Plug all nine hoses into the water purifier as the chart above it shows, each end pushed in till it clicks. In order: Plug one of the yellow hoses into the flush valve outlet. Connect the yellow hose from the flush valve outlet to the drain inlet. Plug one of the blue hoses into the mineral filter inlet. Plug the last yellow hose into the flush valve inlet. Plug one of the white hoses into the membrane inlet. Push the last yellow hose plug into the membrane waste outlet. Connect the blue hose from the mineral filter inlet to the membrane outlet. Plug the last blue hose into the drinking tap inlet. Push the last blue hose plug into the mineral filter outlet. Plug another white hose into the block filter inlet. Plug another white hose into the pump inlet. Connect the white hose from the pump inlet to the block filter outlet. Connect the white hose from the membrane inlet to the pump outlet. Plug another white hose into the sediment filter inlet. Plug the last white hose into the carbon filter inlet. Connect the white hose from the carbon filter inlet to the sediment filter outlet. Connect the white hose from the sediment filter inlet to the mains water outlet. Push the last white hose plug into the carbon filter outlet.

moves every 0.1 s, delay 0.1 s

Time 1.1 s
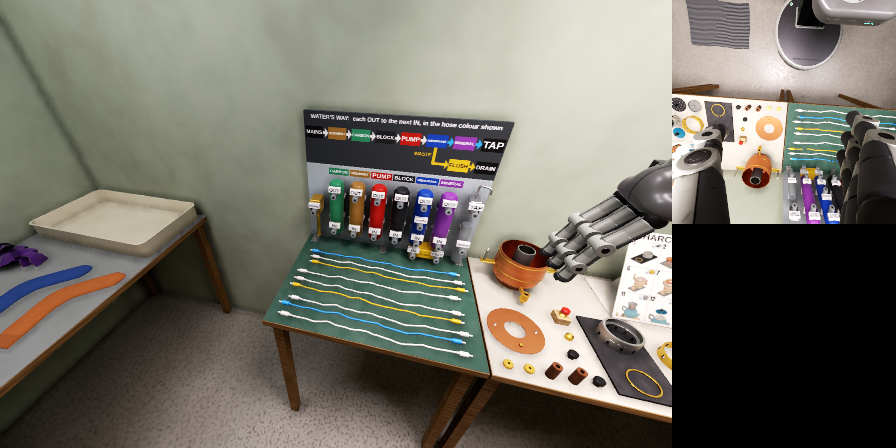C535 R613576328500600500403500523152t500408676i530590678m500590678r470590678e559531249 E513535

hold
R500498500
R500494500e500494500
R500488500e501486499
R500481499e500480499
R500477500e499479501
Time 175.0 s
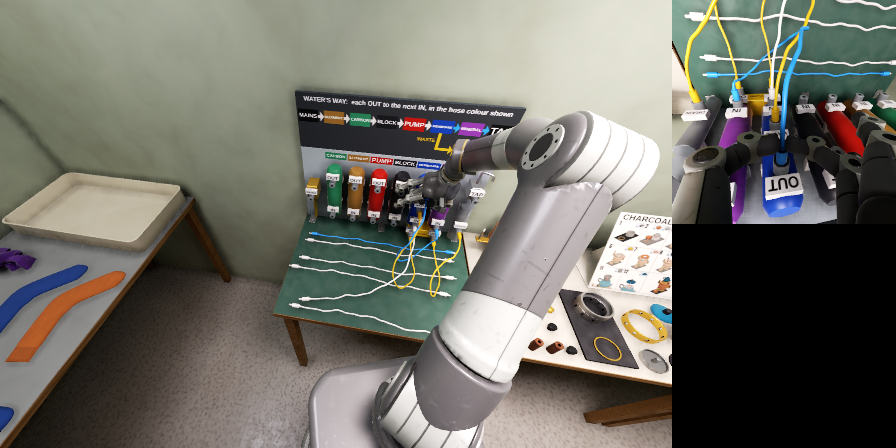C548 R579669424489593534403482517004t500484658i530598675m500511660r470601673e574551318 E492548

Rt500500499i500511494m500501499r500506497
Rt500495500i500517489m500507500r500515490
Rt500492500i500519487m500511500r500516489
Ri500514489r500515488
Rt500495500m500506500r500510492
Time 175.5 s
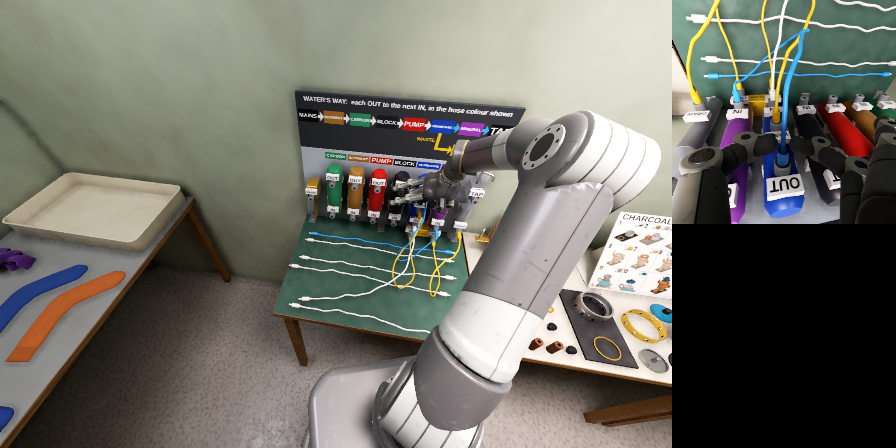C548 R579669424489594534403482518017t500479658i530621661m500519660r470617663e574551318 E492548

Ri500502498
hold
Ri500503497
Ri500505496
R500498499
R499488495500498500500i500503497
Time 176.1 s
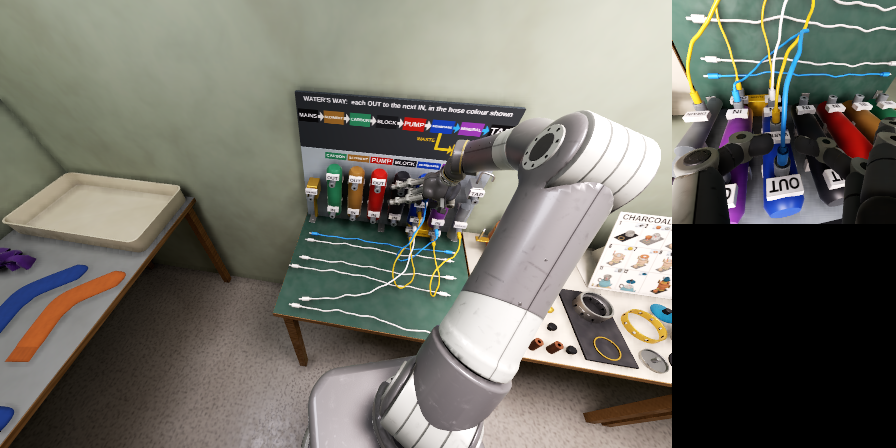C548 R579669424489594534403482518024t500475658i530623659m500523660r470625657e574551318 E492548

R496478491499496499500
R487477495498490497500
R477482501497485496500
R468494504497483496500
R462505503497482496500
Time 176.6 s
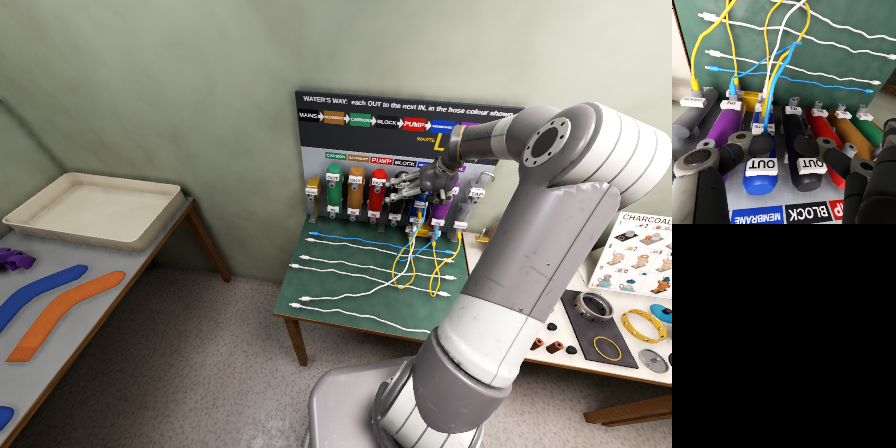C548 R572660422488595529401487501024t500475658i530624657m500523660r470625657e571547315 E492548

R457514501497482495500
R454521501498483495500
R453525500499483495500
R454526499499483495500
R455527500499484496500
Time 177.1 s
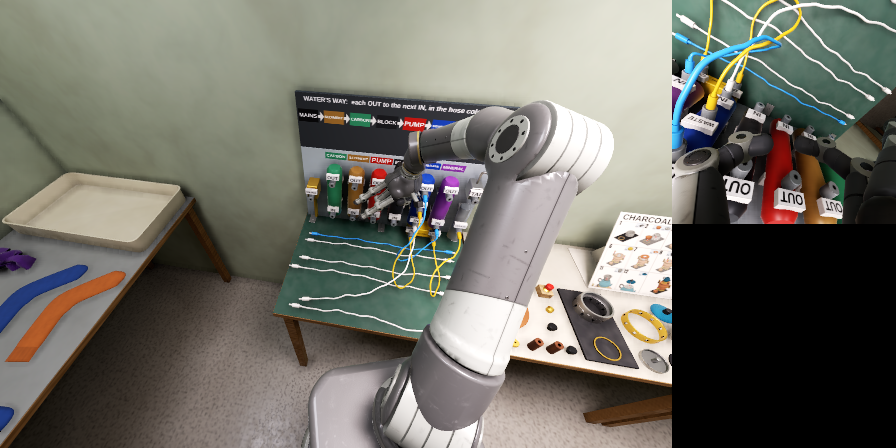C548 R550668422488597521404495471024t500475658i530624657m500523660r470625657e565550323 E492548

R455527501499484496500
R455528502500484495500
R455528502500484495500
R454528503500484495500
R455528505501484495500
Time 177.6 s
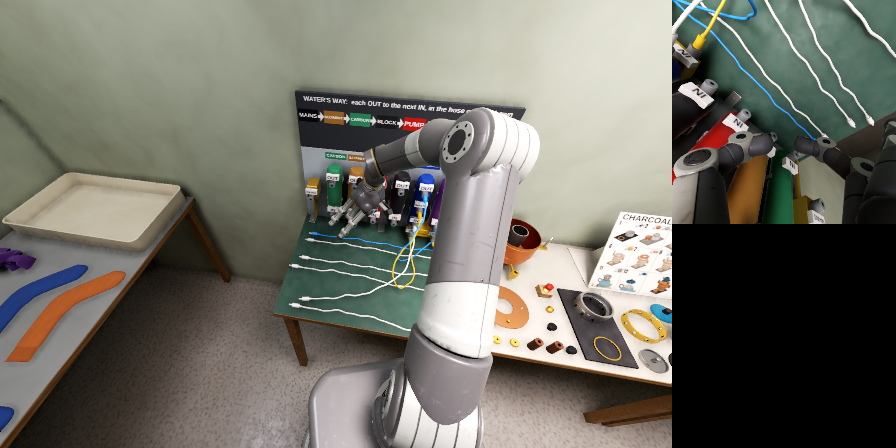C548 R522685423492598516420503440024t500475658i530624657m500523660r470625657e554557335 E492548

R456529507502484495500
R456529508502484496500
R456528509502484496500
R457528510502484495500
R457528511503484495500
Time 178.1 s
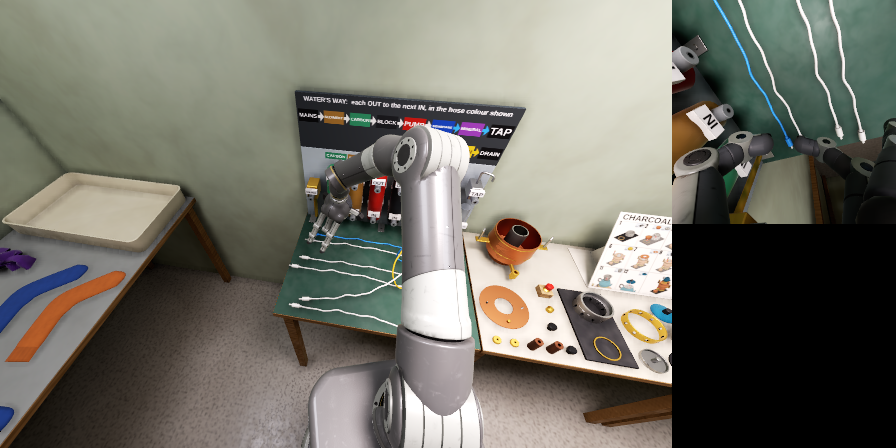C548 R498701427496599516443511419024t500475658i530624657m500523660r470625657e540570347 E492548

R456528513503484496500
R458527517503484496500
R462525520503485497500
R471519517503489498500
R481512512503492498500
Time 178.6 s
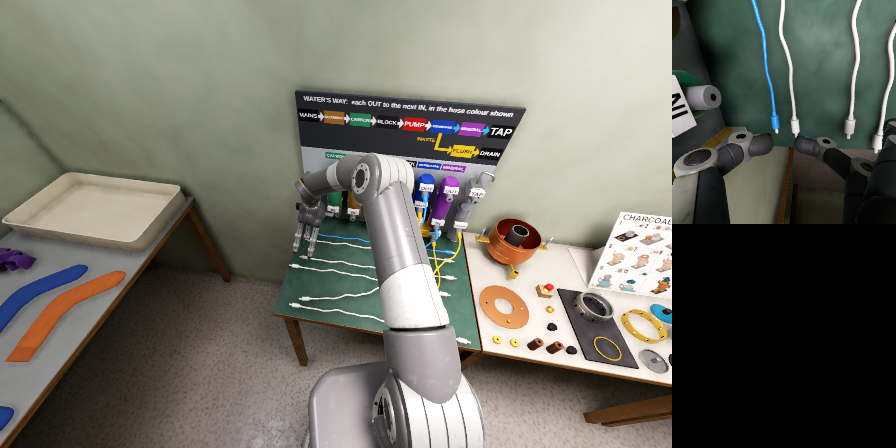C548 R476716436498598519470518406024t500475658i530624657m500523660r470625657e523588356 E492548

R491505506502496499500
R497502503
R500501501501499500500
R500500500
R499499500
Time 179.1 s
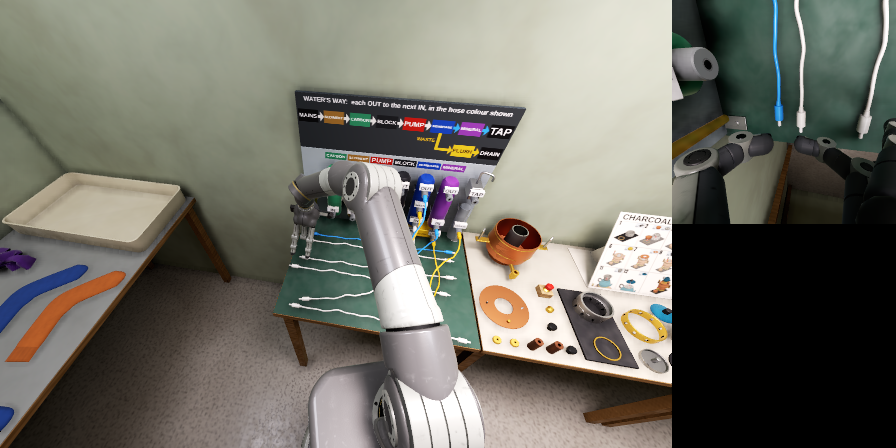C548 R472719439498598522476521405024t500475658i530624657m500523660r470625657e518594357 E492548

hold
hold
hold
R505506498500495500500
R509512497500489499500
R512515498501488498500
